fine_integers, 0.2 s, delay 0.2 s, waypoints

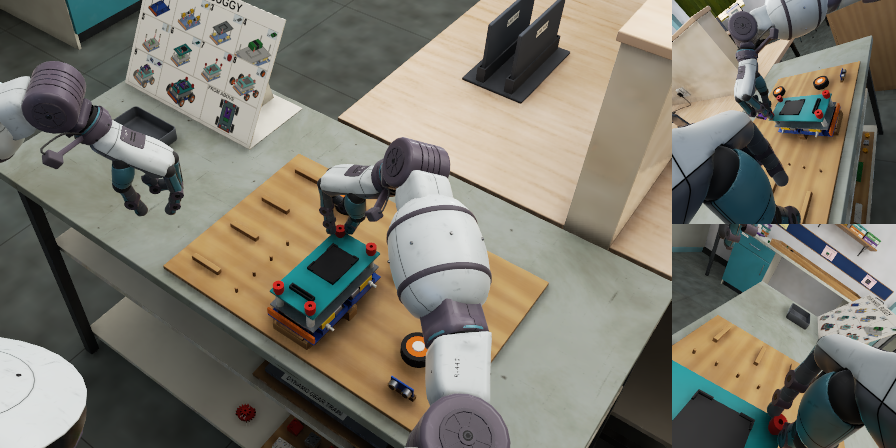R 876 43 892, -1 11 -99, 5 99 11, 0, tips 10 43 154, 35 65 156, 9 56 87. L 643 261 991, -1 2 -100, -69 72 2, 14, tips 21 -34 153, 23 -82 155, 9 -55 93. Base. Camera 111 -545 1905, 54 42 -72, 61 -79 0
87616,4252,89173,-777,-31266,-1675,0,1039,4276,15366,3538,6548,15584,888,5613,8682,64301,26098,99139,-11731,29136,334,1403,2113,-3412,15298,2290,-8241,15490,893,-5469,9267,0,0,0

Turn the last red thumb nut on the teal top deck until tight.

87620,4212,89130,-794,-31262,-1612,0,2425,4863,15133,2644,6010,15256,889,5611,8648,64306,26085,99140,-11701,29176,292,1519,2198,-3397,15284,2267,-8256,15501,891,-5467,9273,7,-43,3
